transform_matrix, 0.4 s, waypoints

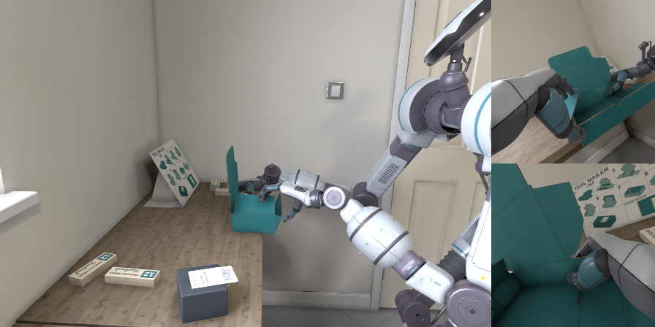R 777 -378 813, 24 83 -50, 97 -20 12, 0, tips 21 47 152, 28 65 154, 7 63 152. L 642 -145 881, 51 -44 -74, -71 28 -65, 90, tips 21 -3 153, 30 -113 154, 6 -113 155. Base. Camera 794 1027 1333, -3 -97 -24, -100 3 1
right matrix: -0.002 0.971 0.238 0.777 0.513 -0.203 0.834 -0.378 0.859 0.124 -0.497 0.813; gripper: 0.000; thumb: 0.021 0.047 0.152; index: 0.028 0.065 0.154; middle: 0.007 0.063 0.152
left matrix: -0.488 -0.711 0.506 0.642 -0.856 0.277 -0.436 -0.145 0.170 -0.646 -0.744 0.881; gripper: 0.090; thumb: 0.021 -0.003 0.153; index: 0.030 -0.113 0.154; middle: 0.006 -0.113 0.155
base: 0.000 0.000 0.000

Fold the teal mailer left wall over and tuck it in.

right matrix: -0.003 0.971 0.239 0.777 0.513 -0.204 0.834 -0.378 0.858 0.126 -0.498 0.811; thumb: 0.025 0.078 0.139; index: 0.029 0.042 0.142; middle: 0.007 0.056 0.148
left matrix: -0.489 -0.711 0.505 0.640 -0.856 0.279 -0.436 -0.145 0.169 -0.646 -0.745 0.882; thumb: 0.021 -0.002 0.153; index: 0.029 -0.113 0.154
